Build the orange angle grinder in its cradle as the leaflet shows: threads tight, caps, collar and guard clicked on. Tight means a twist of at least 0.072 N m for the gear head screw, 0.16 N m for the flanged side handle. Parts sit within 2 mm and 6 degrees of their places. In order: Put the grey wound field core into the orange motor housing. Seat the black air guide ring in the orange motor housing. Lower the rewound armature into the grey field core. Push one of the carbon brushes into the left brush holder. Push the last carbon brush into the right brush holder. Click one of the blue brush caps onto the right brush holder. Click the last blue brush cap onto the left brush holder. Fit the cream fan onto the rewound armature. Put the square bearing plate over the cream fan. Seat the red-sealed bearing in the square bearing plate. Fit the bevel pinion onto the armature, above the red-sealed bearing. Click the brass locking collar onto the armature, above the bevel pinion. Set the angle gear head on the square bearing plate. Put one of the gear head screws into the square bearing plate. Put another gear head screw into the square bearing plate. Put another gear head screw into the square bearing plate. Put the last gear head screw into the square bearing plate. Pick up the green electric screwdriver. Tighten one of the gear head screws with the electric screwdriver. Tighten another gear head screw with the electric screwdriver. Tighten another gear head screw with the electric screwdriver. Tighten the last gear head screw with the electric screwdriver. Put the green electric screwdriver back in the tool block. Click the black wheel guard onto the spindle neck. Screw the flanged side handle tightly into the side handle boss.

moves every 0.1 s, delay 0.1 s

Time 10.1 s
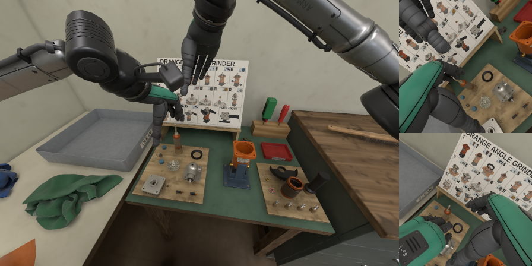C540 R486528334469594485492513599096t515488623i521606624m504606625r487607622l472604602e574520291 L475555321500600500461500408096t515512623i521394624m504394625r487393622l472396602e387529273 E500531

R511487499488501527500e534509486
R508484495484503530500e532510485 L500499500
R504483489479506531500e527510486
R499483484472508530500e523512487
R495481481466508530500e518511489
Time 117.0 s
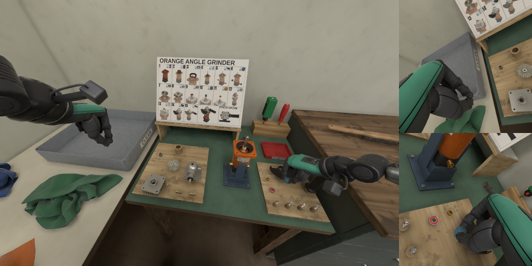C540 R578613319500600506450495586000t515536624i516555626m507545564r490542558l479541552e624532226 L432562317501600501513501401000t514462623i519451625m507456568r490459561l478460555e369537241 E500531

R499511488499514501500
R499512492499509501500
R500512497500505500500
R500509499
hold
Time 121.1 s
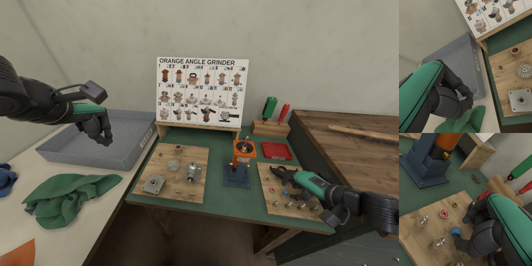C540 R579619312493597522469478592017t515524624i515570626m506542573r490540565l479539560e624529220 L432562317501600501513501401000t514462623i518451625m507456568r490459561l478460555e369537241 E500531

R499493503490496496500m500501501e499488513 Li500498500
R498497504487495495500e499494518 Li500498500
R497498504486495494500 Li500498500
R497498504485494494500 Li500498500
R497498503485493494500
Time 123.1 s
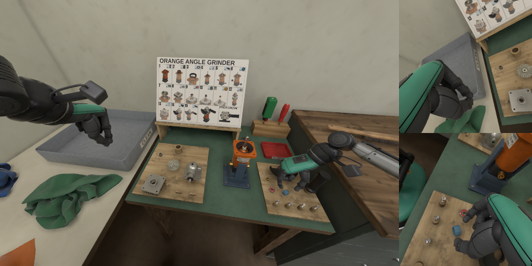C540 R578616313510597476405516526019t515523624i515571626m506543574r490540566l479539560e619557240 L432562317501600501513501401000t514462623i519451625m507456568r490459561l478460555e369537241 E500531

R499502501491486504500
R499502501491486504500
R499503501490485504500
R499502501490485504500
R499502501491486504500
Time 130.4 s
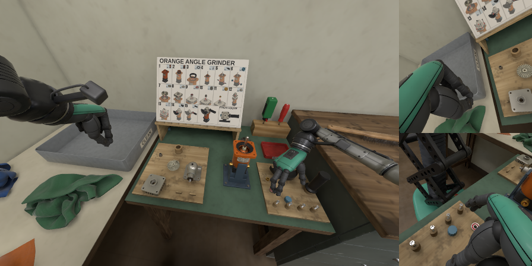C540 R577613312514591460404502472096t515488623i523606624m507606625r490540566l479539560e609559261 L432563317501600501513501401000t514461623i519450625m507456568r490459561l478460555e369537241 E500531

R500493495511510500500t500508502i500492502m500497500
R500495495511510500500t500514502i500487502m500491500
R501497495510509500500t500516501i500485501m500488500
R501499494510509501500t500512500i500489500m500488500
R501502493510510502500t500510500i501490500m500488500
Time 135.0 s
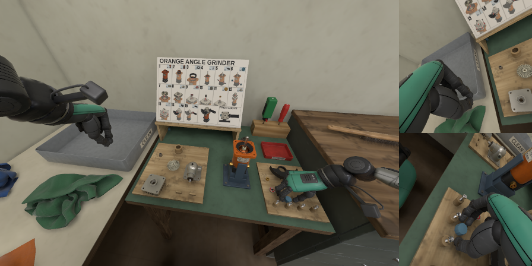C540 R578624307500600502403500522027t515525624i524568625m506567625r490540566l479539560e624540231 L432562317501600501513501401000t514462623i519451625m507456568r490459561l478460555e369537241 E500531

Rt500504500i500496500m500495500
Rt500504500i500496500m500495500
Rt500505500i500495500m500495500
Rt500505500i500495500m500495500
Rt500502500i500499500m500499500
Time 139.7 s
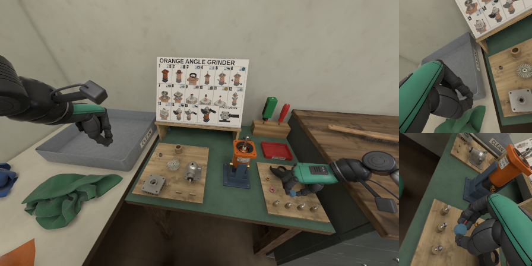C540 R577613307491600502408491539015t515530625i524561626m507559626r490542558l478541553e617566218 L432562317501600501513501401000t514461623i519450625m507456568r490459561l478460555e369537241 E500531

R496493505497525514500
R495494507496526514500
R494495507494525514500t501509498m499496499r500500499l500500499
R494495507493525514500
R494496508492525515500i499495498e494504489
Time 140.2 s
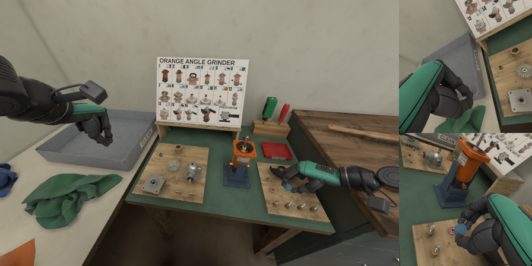C540 R574609310468595504439476576015t515530625i524561626m506559626r490542558l478541553e611574208 L432562317501600501513501401000t514461623i519450625m507456568r490459561l478460555e369537241 E500531

R494496508491524515500t501508498e495502491
R494497507489523515500
R493497508488523515500 Lt501496499
R493498508488521515500
R494498507488519514500
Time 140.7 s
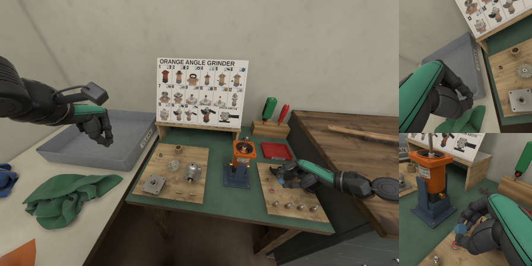C540 R570607315445583507485482597014t515531625i524562625m506558626r490542558l478541552e608576205 L432563317501600501513501401000t514461623i519450625m507456568r490459561l478460555e369537241 E500531

R494498506487518513500
R494499506487516513500
R494499507487515513500
R495499507486515513500
R494499507485515513500
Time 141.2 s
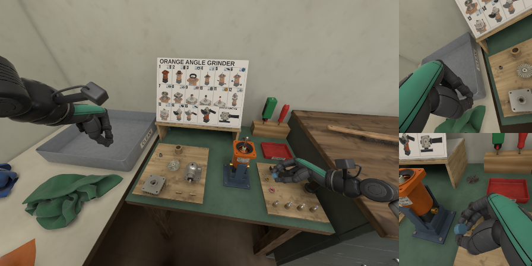C540 R566606319428569509519506598014t515531625i524562625m506558626r490542558l478541552e609577206 L432563317501600501513501401000t514461623i519450625m507456568r490459561l478460555e369537241 E500531

R493500507483515515500
R493500507481515516500
R493501508479514516500
R493501508478513516500
R493501508478512516500
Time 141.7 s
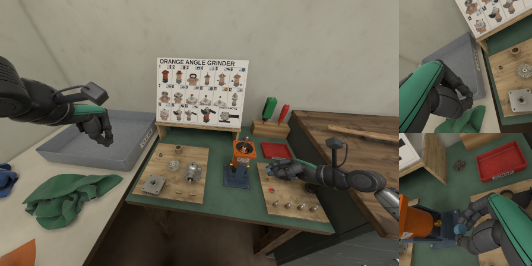C540 R561605323413548511537549579014t516531625i524562625m506558626r490542558l478541552e610578215 L432563317501600501513501401000t514461623i519450625m507456568r490459561l478460555e369537241 E500531

R492501508478511516500
R492502508477510517500
R492503507476508517500
R492504507476506517500
R492505506477505515500
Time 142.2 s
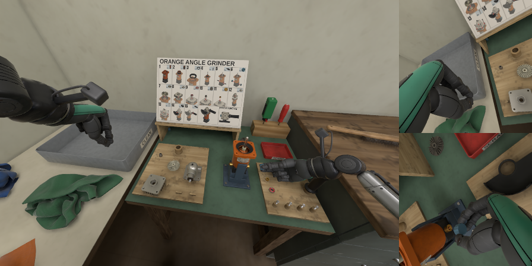C540 R557605327404526512529584546014t516531625i524562625m506558626r490542558l478541552e610579224 L432563317501600501513501401000t514461623i519450625m507456568r490459561l478460555e369537241 E500531

R493505505479504514500
R494505504482503513500
R495505503485502511500
R495506502489501508500
R493509501494500504500t500508498m501498499
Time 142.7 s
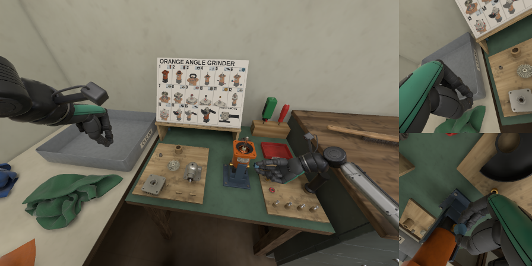C540 R553607330401505513507599511014t516531625i524562625m506558626r490542558l478541552e606582234 L432563317501600501513501401000t514461623i519450625m507456568r490459561l478460555e369537241 E500531

R494509501497500501500
R497505501
hold
Rt500505499m500498499
Rr500500501l501500501 Li499499500
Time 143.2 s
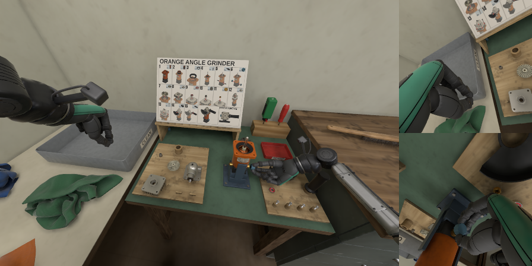C540 R550611330401502513503600504015t515531625i524562625m507558626r490542558l478541552e604584237 L432563317501600501513501401000t514461623i519450625m507456568r490459561l478460555e369537241 E500531

hold
Rt500506498i499496499r500500501
R501499499500500501500 Li500499500
hold
hold
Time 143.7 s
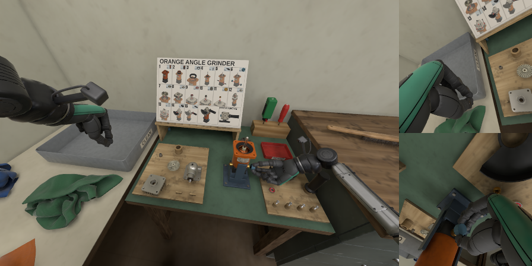C540 R551610330401502513502600504015t515530624i524562625m507558626r490542559l479541553e604584236 L432563317501600501513501401000t514461623i518450625m507456568r490459561l478460555e369537241 E500531

hold
Lt500497499
R499500500500499500500
R499501500500499501500
R499501500500499501500
R498500501500499501500
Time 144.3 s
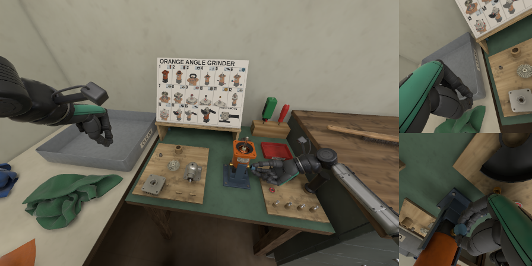C540 R550611330401501512501600504015t515530624i524562625m507558626r490542559l479541553e604584237 L432563317501600501513501401000t514461623i518450625m507456568r490459561l478460555e369537241 E500531

R496500501
R495500501500499500500
R495500500
R496500500
R497500500 Li500498500
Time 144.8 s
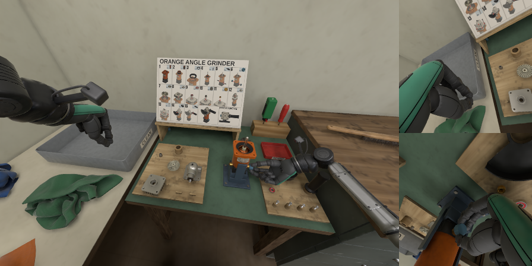C540 R548611330401500510501600504015t515530624i524562625m507558626r490542559l479541553e603585238 L432563317501600501513501401000t514461623i518450625m507456568r490459561l478460555e369537241 E500531

Li500498500
R499500500 Li500498500
Li500498500
Li500498500
Li500498500
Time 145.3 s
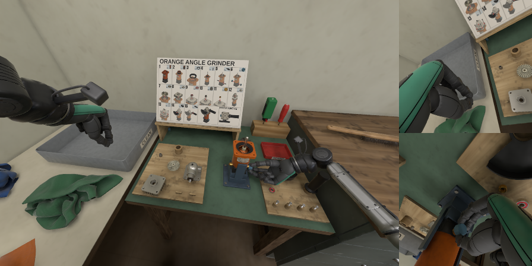C540 R548611331401500510501600504015t515530624i524561625m507558626r490542559l479541553e603585238 L432563317501600501513501401000t514461623i518450625m507456568r490459561l478460555e369537241 E500531

Rt502510498i499494498m499496498 Li500498500
Rt502514496i498492497m499494497r500500499l500500499 Li500498500
Rr500501498 Li500498500
Rt502514496m500496498l500501498 Li500498500
R499500500i499492498r500501498 Li500498500
R498500501 Li500498500
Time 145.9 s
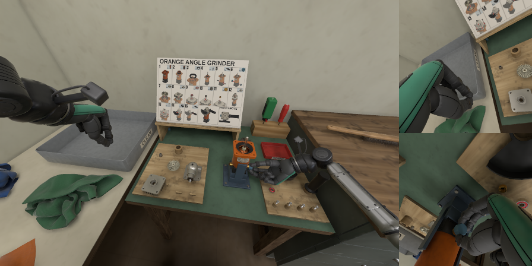C540 R548611330401500510501600504013t515531624i524561625m506557625r490543557l478541552e603585238 L432563317501600501513501401000t514461623i518450625m507456568r490459561l478460555e369537241 E500531

R497500501 Li500498500
R497500500t502516496i498491497m500495498 Li500498500
R497500500t503518495i498490497 Li500498500
R497500500t503520493m500494497 Li500498500
R496500500i498490496 Li500498500
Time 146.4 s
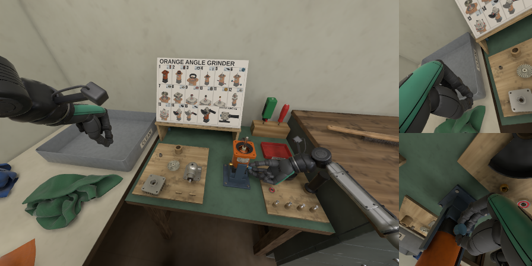C540 R547611331401501511501600504013t515531624i524561625m506557625r490543556l478542551e602585238 L432563317501600501513501401000t514461623i518450625m507456568r490459561l478460555e369537241 E500531

Li500498500
Rt503519494 Li500498500
Li500498500
Li500498500
R499500500500500500500 Li500498500
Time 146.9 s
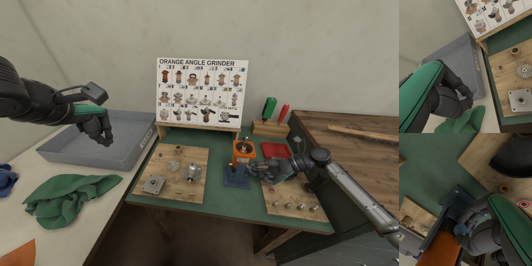C540 R547611331401501511501600504013t515531624i524560625m506556624r490543556l478542551e602585238 L432563317501600501513501401000t514461623i519450625m507456568r490459561l478460555e369537241 E500531

Li500498500
Li500498500
Li500498500
R500500500 Li500498500
Li500498500
Li500498500
Li500498500
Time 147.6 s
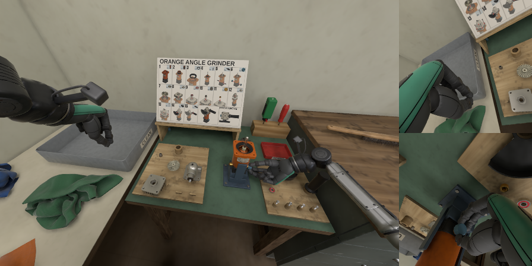C540 R547611331401501511501600504013t515531624i524560625m506556624r490543556l478542551e602585238 L432563317501600501513501401000t514461623i519450625m507456568r490459561l478460555e369537241 E500531

Rt502520494m499495498 Li500498500
Li500498500
Li500498500
Li500498500
Rt502516495i498491497m500496498 Li500498500
Rt501506498i499497499m500499499
Rt500499500i500501500m500501500
Rt500499500m500501500
Rt500499500i500502500m500502500
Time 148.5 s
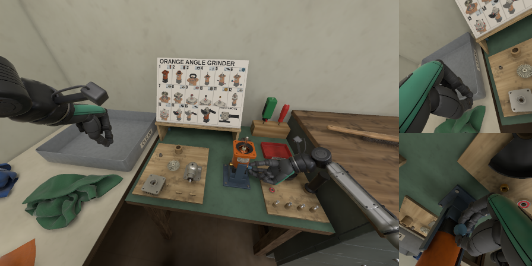C540 R547611331401501511501600504016t515529625i524562625m505557624r490543556l478542551e602585238 L432563317501600501513501401000t514461623i519450625m507456568r490459561l478460555e369537241 E500531

Rt500499500i500503500m500503500
Rt500498500i500504500m500503500
Rt500498500
Ri500503500m500501500
Rt500500499
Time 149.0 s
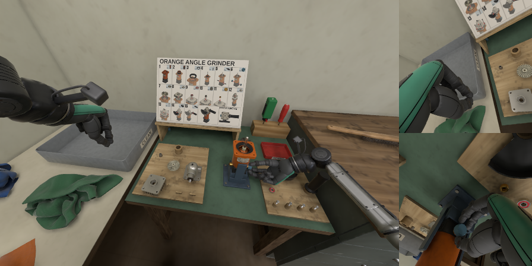C540 R547611331401501511501600504022t515526625i524566625m506561624r490543556l478542551e602585238 L432563317501600501513501401000t514461623i519450625m507456568r490459561l478460555e369537241 E500531

R500499500t500501500
R501499501
R502498502i501500500
Ri500499500m500504500r500499502l500499501
Ri500498501m500504501r500500504l500500503
Rr500499504l500499504
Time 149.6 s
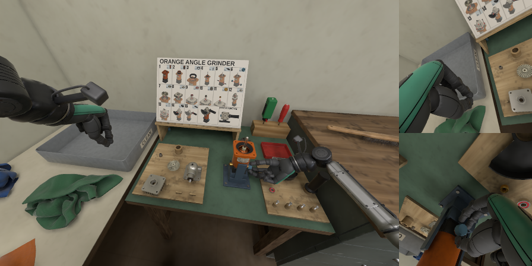C540 R547610331401501511501600504023t515527625i524566625m506563624r490542557l478541552e602585239 L432563317501600501513501401000t514461623i519450625m507456568r490459561l478460555e369537241 E500531

Rm501502501r500497504
R501500500r500497504l501498504
R506500499i500501500r500499505
R512499498l501499503
R511495497l500500502
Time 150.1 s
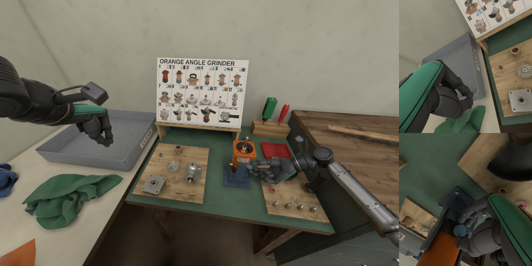C540 R550610331401501511501600504024t515527625i524566626m506566626r490540565l479539558e603584238 L432563317501600501513501401000t514461623i519450625m507456568r490459561l478460555e369537241 E500531

R506490495
R502488494
R500488495
R499492497
R500497499
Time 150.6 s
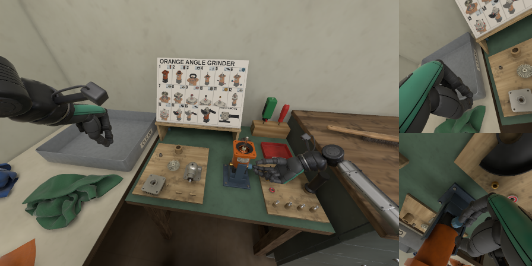C540 R551605329401501511501600504024t515527625i524566626m506566626r490540566l478539559e605582236 L432563317501600501513501401000t514461623i519450625m507456568r490459561l478460555e369537241 E500531

Li500499500
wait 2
R498500500
R496500500
R496500500
R497499500
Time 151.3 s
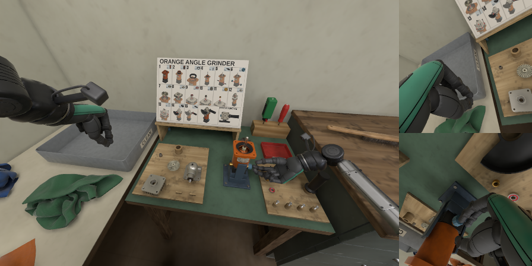C540 R551605329401501511501600504024t515527625i524566626m506566626r490540566l478539559e605583236 L432563317501600501513501401000t514461623i519450625m507456568r490459561l478460555e369537241 E500531

R498499501
R497500501
R497500500
R497499500
R496499500501499501500i500501500
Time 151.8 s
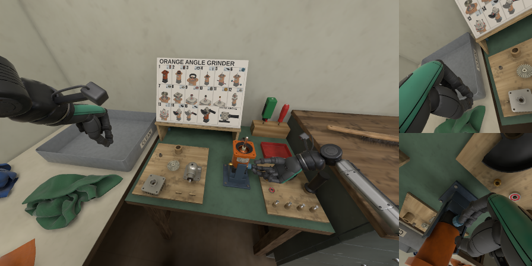C540 R550605329401501511501600504023t515527625i524565625m506566626r490540566l478539559e605583236 L432563317501600501513501401000t514461623i519450625m507456568r490459561l478460555e369537241 E500531

R495499501
hold
hold
R499491500
R503483499501500500500
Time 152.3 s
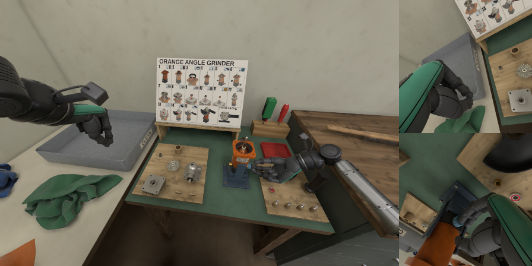C540 R549605329401501510501600505024t515527625i523566625m506566626r490540566l478539559e604583237 L432563317501600501513501401000t514461623i519450625m507456568r490459561l478460555e369537241 E500531

R506476498503500497500
R509473496506499493500
R511475494512498487500
R512480493516497481500
R512483492518495479500
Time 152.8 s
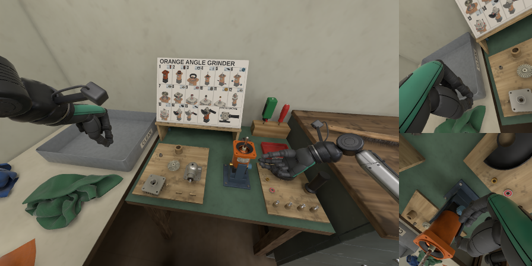C540 R554593327401514510515597518024t515527625i524566625m506566626r490540566l478539559e610577234 L432563317501600501513501401000t514461623i519450625m507456568r490459561l478460555e369537241 E500531

R513485491519494479500
R514486490518493479500 Li500498500
R514487489517492478500
R514488490517490478500
R514490490516488478500
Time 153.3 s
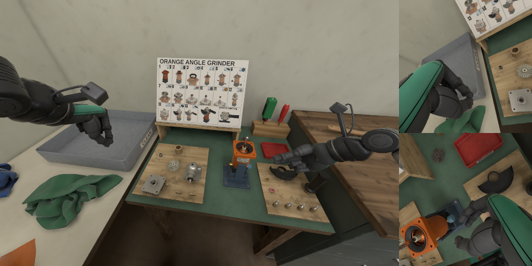C540 R562587322413549509546572551024t515527625i524566625m506566626r490540566l478539559e617567225 L432563317501600501513501401000t514461623i519450625m507456568r490459561l478460555e369537241 E500531

R514490489514487479500
R513490489514486479500
R513490489513485479500
R514491489511484479500
R514492490510483479500
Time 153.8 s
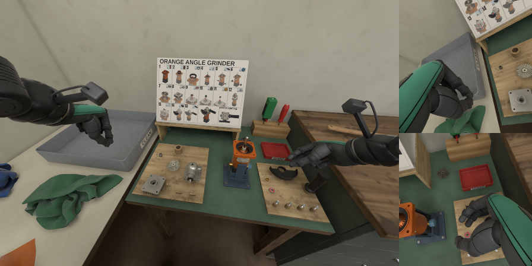C540 R571583316437578507551534579024t515527625i524566625m506566626r490540566l478539559e617567218 L432563317501600501513501401000t514461623i519450625m507456568r490459561l478460555e369537241 E500531

R513492490509482479500
R513492489507481479500
R513492489506481479500
R513493489505480480500
R513494489503480481500
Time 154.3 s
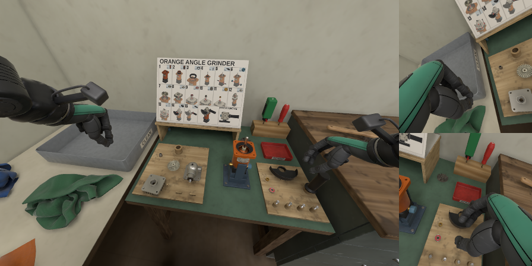C540 R580579310470595504528505596024t515527625i524566625m506566626r490540566l478539559e616567212 L432563317501600501513501401000t514461623i519450625m507456568r490459561l478460555e369537241 E500531

R512494490501481482500
R510495492500484485500
R507497494500488489500
R505498496500492492500
R502499498500496496500
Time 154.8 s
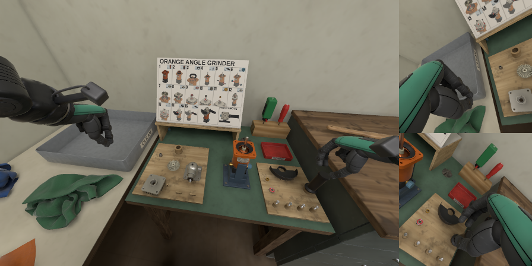C540 R586577305497600501500499600024t515527625i524566625m506566626r490540566l478539559e616566210 L432563317501600501513501401000t514461623i519450625m507456568r490459561l478460555e369537241 E500531

R501499499
hold
R500500500500500500500
Lt500499499i500497500
Lt511495498i499482504m500502506r500500501
R500499500 Lt533481490i499450501m498496531r500502516l501502505
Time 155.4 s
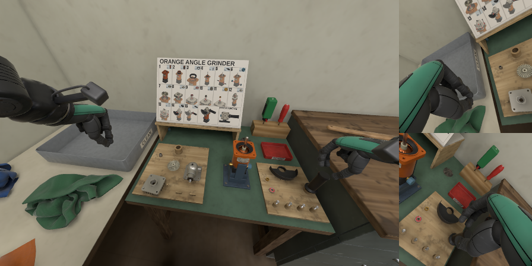C540 R587577305499600501498499600024t515527625i524566625m506566626r490540566l478539559e616566210 L432563317501600501513501401000t514461623i519450625m507456568r490459561l478460555e369537241 E500531

Lt544467477i503425486m497457556r497482550l499497529
Lt535457465i509428469m499401534r492431554l489466547
Lt510455459i507453469m500399499r493400520l482420525
Lt494468471i505482484m498438477r496422489l483427502
Lt496485484i502494494m499487490l491459485
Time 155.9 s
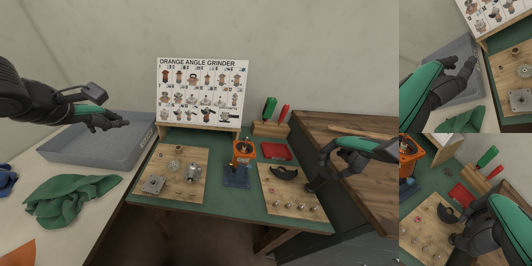C540 R587577305499600501498499600024t515527625i524566625m506566626r490540566l478539559e616566210 L432563317501600501513501401034t562408582i526361603m505356612r483378615l465403603e369537241 E500531

Lt500496496i500503503m499503502r500489490l499490492
Lt500500502i498526512m500522512r501504503
Lt502503504i497548509m501544511r502530512l502514507
Lt505506506i498548499m501553501r503549509l505535509
Lt506504503i499529490m500539492r503546497l506542501
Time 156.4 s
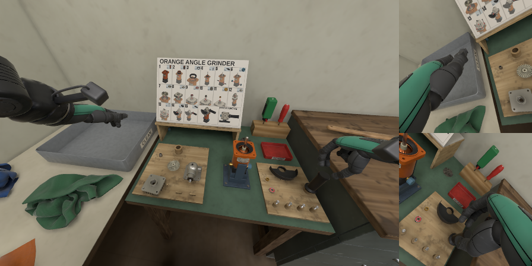C540 R587577305499600501498499600024t515527625i524566625m506566626r490540566l478539559e616566210 L432563317501600501513501401000t559400576i524400614m505387620r484381613l463391595e369537241 E500531

Li500512493r502527494l504529495
Lt502501501r501511497l502513495
Lr500506498l501505498
Ll500503498 B500500499
Li499501500 B501500490
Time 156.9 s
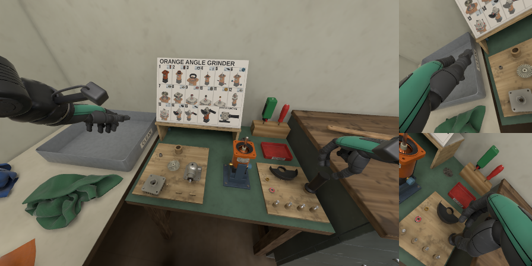C540 R587577305499600501498499600024t515527625i524566625m506566626r490540566l478539559e616566210 L432563317501600501513501401000t564404579i524419605m504415611r487421606l468430592e369537241 E500531

Ll500501499 B502499473
B504498456
B505498445
B505498441
B505498445
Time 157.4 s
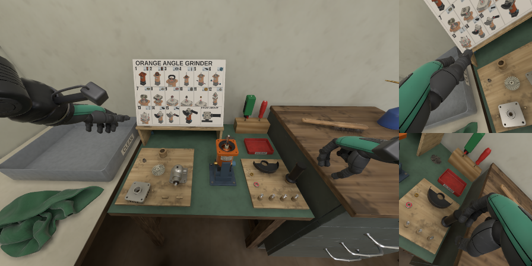C540 R587577305499600501498499600024t515527625i524566625m506566626r490540566l478539559e616566212 L432563317501600501513501401000t564404579i523420605m504415611r487421606l468431591e368537237 E500531

B504498457
B502499474
hold
hold
hold
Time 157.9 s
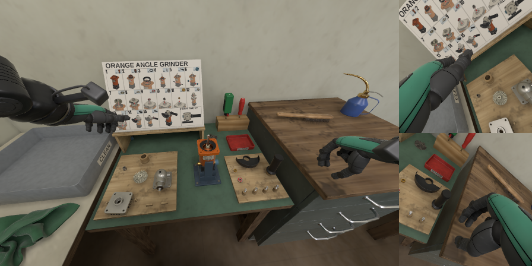C540 R587577305499600501498499600024t515527625i524566625m506566626r490540566l478539559e616566210 L432563317501600501513501401000t564404579i523420605m504415611r487421606l468431591e369537241 E500531

hold
hold
hold
hold
L498510505502500499500
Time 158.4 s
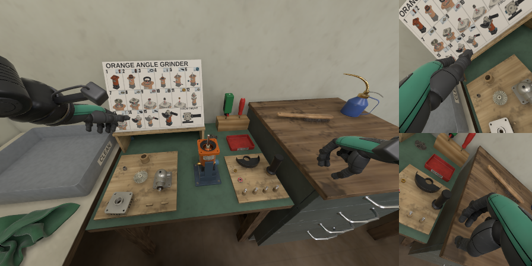C540 R587577305499600501498499600024t515527625i524566625m506566626r490540566l478539559e616566210 L432563317501600501513501401000t564404579i523420605m504415611r487421606l468431591e369537241 E500531

L497521510504500499500
L495530515506500498500
L494536519508499497500
L493540521509499497500
L493542522510499498500
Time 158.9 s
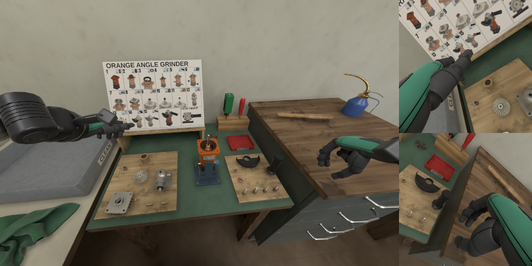C540 R587577305499600501498499600024t515527625i524566625m506566626r490540566l478539559e616566210 L430577325505599510514510401000t564404579i523420605m504415611r487421606l468431591e368538237 E500531

L493543522510499498500
L494543522509500497500
L493543522509500497500
L493543522510499497500
L494542522510499497500
